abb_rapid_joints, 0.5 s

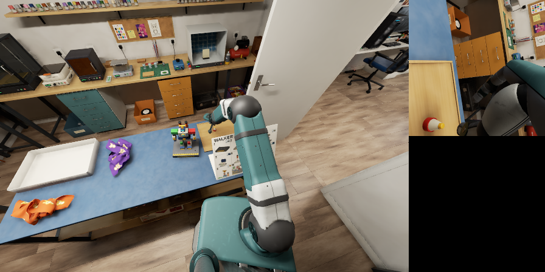R joints -20 55 90 -9 -41, 698 217 933, 36 -29 -89, 63 78 -1, 23, tips 15 20 124, 15 73 125, 6 44 74. Torso joints 743. Base. Head 7 53. Camera 13 182 1686, 59 8 -80, 13 -99 0
MoveAbsJ [-19.7,54.7,89.8,-9.0,-40.9], vmax, fine, tool0;
g_MoveTo 23.0;
Set_thumb [14.8,20.4,124.1];
Set_index [15.3,73.2,125.5];
Set_middle [6.5,43.6,74.5];
Set_torso [743.1];
Set_base [0.0,0.0,0.0];
Set_head [7.3,53.5];

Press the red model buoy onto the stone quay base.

MoveAbsJ [-18.0,60.5,86.5,-12.4,-43.1], vmax, fine, tool0;
g_MoveTo 21.3;
Set_thumb [14.7,21.3,124.0];
Set_index [15.3,72.4,125.5];
Set_middle [6.5,43.6,74.1];
Set_head [7.4,53.5];
